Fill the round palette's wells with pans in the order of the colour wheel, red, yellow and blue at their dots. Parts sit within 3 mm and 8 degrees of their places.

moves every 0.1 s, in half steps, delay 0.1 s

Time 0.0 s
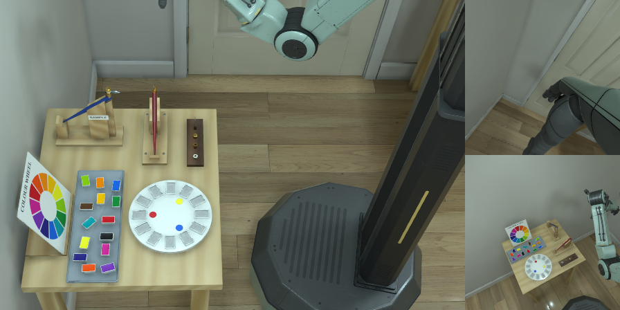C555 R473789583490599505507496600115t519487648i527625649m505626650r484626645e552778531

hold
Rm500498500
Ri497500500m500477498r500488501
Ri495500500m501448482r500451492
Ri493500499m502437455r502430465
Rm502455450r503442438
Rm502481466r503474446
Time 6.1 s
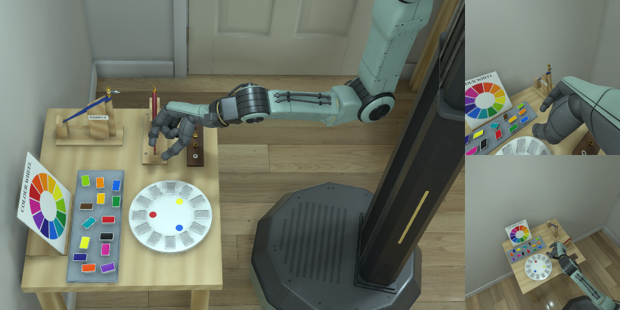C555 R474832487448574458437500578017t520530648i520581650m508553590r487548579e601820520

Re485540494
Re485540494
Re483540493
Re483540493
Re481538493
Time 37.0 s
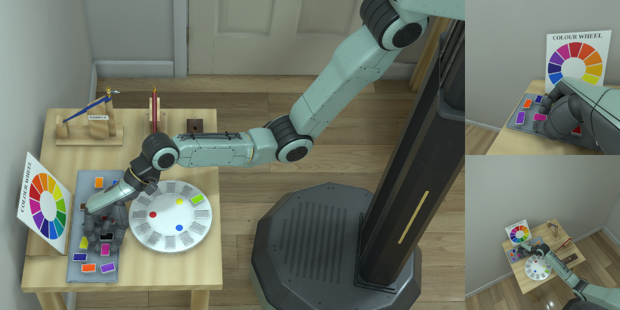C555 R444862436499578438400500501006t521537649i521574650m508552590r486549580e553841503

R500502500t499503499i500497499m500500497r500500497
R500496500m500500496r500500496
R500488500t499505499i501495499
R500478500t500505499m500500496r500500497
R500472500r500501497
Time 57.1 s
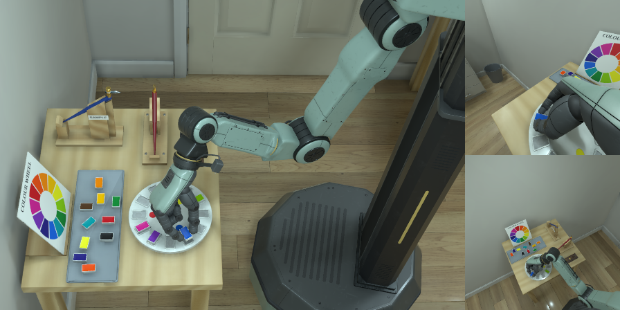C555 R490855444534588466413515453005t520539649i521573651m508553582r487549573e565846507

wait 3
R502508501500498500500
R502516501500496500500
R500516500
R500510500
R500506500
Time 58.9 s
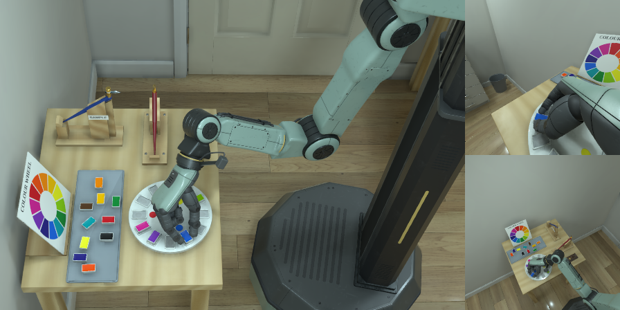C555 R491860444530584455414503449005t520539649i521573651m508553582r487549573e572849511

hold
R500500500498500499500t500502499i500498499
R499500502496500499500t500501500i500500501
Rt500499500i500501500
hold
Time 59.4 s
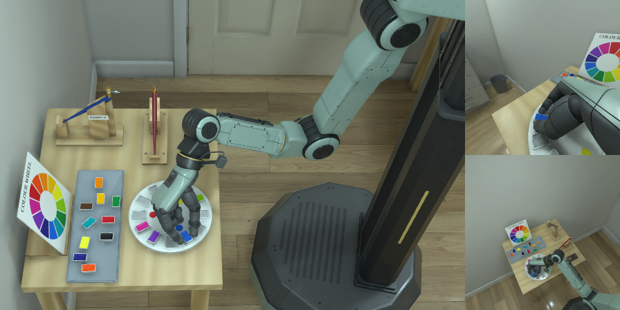C555 R491859444530583454414503449006t520538649i521574651m508553582r487549573e572849512

R501498498t500499500i500501499
Rt500499500i500502500
R500492500t500496500i499504500
R500486500i499504500m500500501r500500501
R500480500t500498500m500500503r500499503
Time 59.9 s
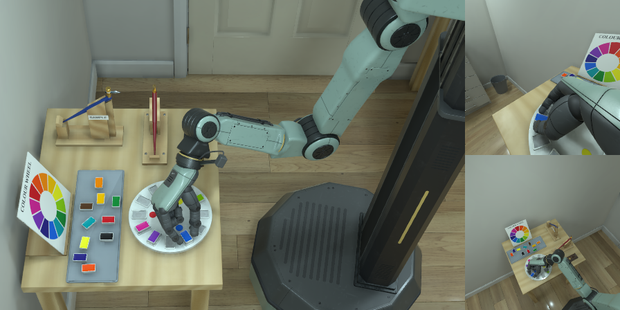C555 R491859444530583454414503449009t520536649i521576651m508553582r487549573e572849512

R498476501i500501500m500499504r500499505
R487478501500508500500m499499504
R473486501500516500500m499500503r500500503
R452490499500522500500m500500503
R434494498499526502500m500501502
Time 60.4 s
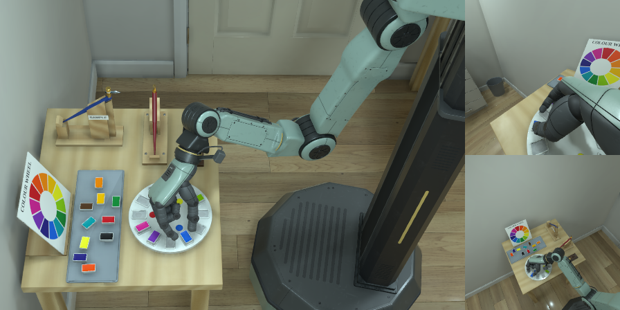C555 R488853444527583452411503454012t520534649i521579650m508552587r487548579e569848511

R415498499499530502500
R403498498499530502500
R399500499499530502500
R399500499499530502500
R399500499501532504500
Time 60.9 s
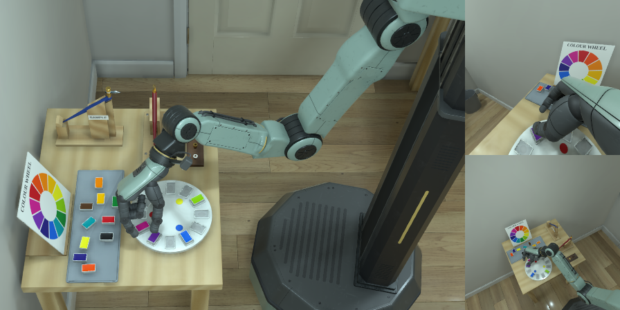C555 R464853443514583446402503479013t520534649i521579650m508552589r487548579e559844507

R401502500501532504500
R413508499501530504500
R430512497501530504500
R453512497499524502500
R471508498499516502500
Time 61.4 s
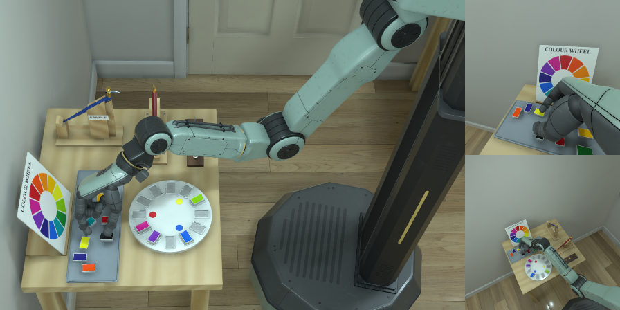C555 R438854443497583444400501507012t520534649i521579650m508552589r487548579e547837502

R485506500501510502500
hold
hold
hold
hold
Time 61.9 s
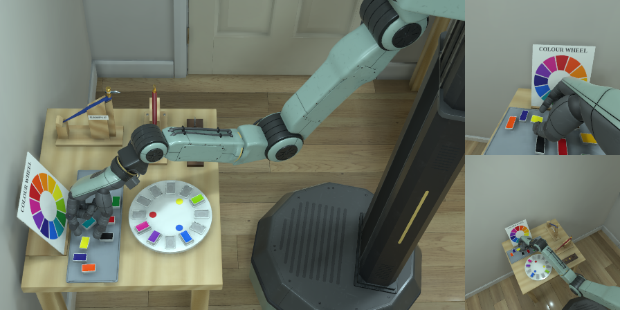C555 R434855443492583445401500515012t520534649i521579650m508552589r487548579e546836501

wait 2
R493510494
R486520490
R488524490
R495522496
R500518500
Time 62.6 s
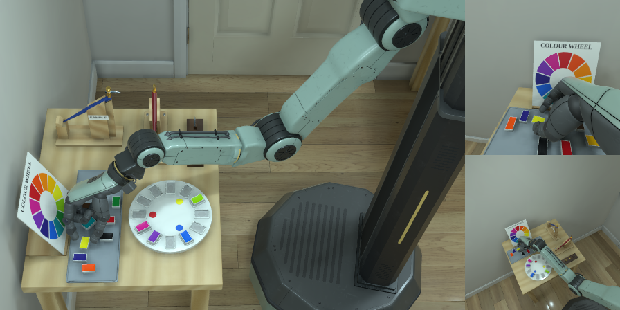C555 R432859441492583445401500515012t520534649i521579650m508552589r487548579e545836500

R502512501
R500506500
hold
R500502500
Rt499501500
Rt499502500i500497500
Rt499505500i500494500
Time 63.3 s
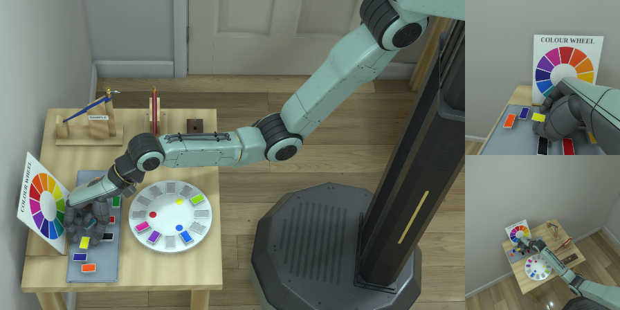C555 R432862441492583445401500515012t520534649i521579650m508552589r487548579e546836500

Rt499506500i500493500
Rt499506500i501493500
Rt499503500
Rt499504498i501495498m500500499r500500499
Rm500500497r500500497
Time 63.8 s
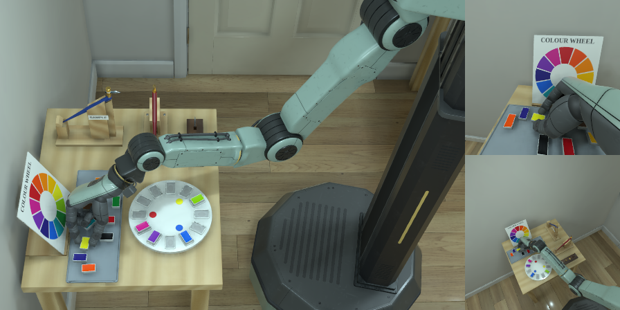C555 R432861441492583445401500515005t520538650i521572651m508552589r487548579e546836500

R500496500m500500496r500500496
R500486500m500500496
R500476500t500505499m500500497r500501497
R502472501
R511472507501504498500
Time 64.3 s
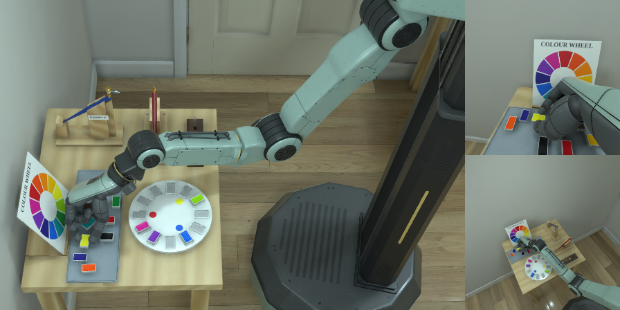C555 R432858441492583445401500515005t519537649i521571650m508553584r487549574e545836500

R525474515501508496500
R543478526502510494500
R558484537502512494500t502505499m500500499
R576492548502514494500
R587498555502514492500
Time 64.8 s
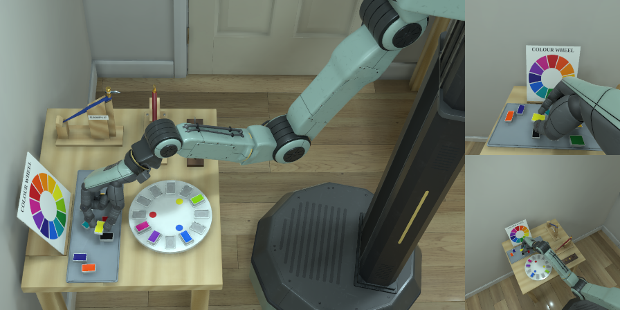C555 R443852448490584447403503524005t520538649i521572650m508553583r487550574e551839502

R590502556500514492500
R588502557500514492500
R590502558503512490500
R590500556503512490500
R590502556502514492500
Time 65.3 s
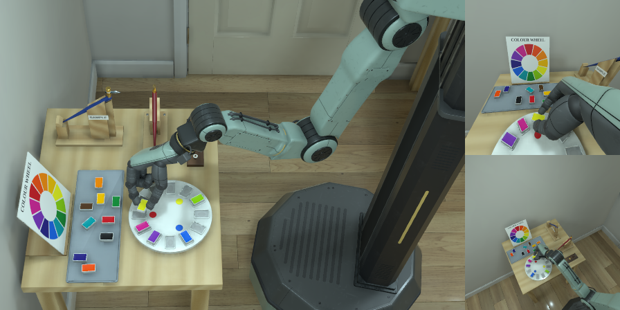C555 R467852464488585449408509537005t520538649i521572650m508553583r487550574e570848509

R588504556502514492500
R575508550502512492500
R562514540502512492500
R544514527502510492500
R529512516502508494500
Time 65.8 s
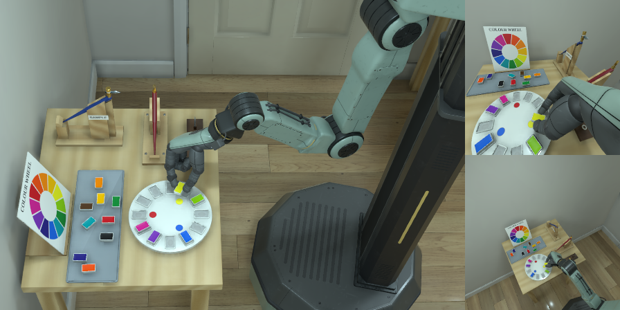C555 R488854477486587452414514549005t520538649i521572650m508553583r487550574e589852516

R512506508
R503502503
hold
hold
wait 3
R500508500501502498500
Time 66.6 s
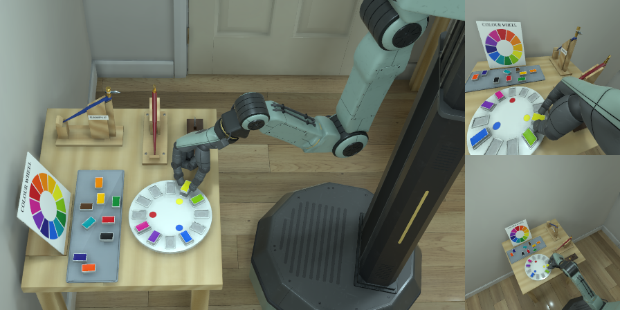C555 R490855478487587453415515551005t520538649i521572650m508553583r487550574e592853517

R499516502502504499500
R499516502
R500512500
R498506499499500502500
R498502501501500504500
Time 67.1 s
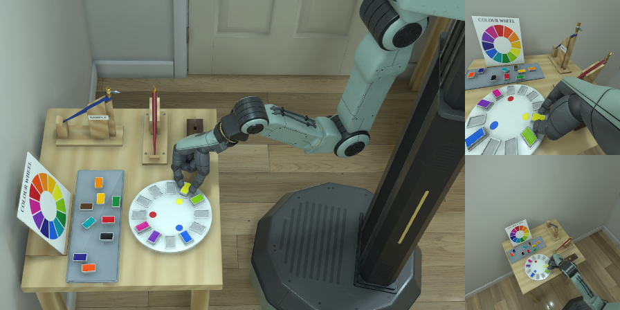C555 R490858479486588454416515553005t520538649i521572650m508553583r487550574e593853517

R502500501507500512500
R505500497511498520500
R505502495506498516500
R501502498498500508500
R499504502490500506500
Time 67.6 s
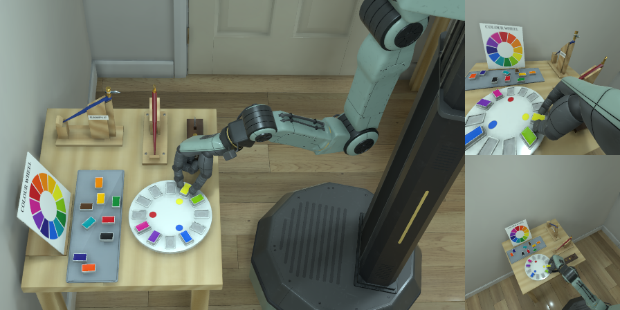C555 R490859478477588458415503552005t520538649i521572650m508553583r487550574e599853520

R501506504486500506500
R503504503490500506500
hold
hold
hold
